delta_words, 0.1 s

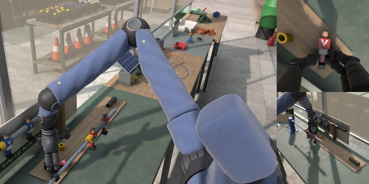R -306 887 879, 1 100 0, 35 0 -94, 14, tips 0 -18 176, 15 21 178, -15 16 178. Base. Camera 1739, 5 48 88, 100 -10 0

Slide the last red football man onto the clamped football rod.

R up 1 near 1 close 14t500512495i500489496m500492497 B500500500
